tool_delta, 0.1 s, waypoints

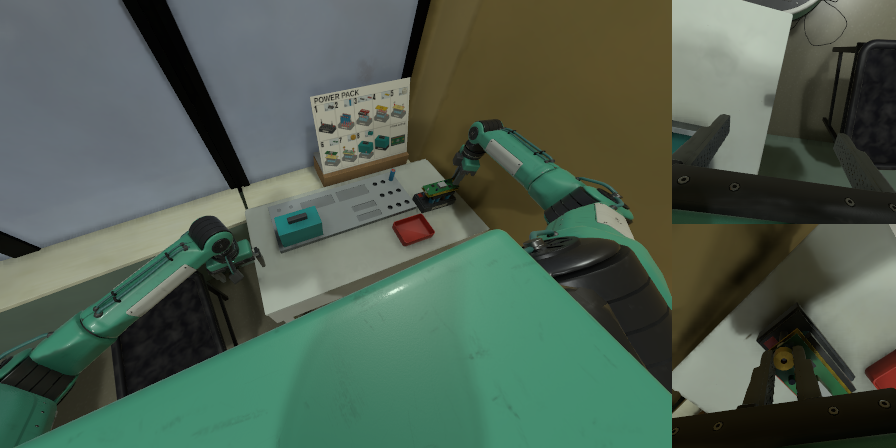R 472 639 634, 0 100 0, -18 0 -98, 19. L -285 649 261, 0 100 0, -91 0 -41, 110. Base. Camera 1494, 0 83 55, 100 0 0

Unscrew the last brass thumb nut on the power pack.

R499499500500500501510 L500501500500500500500 B500500500
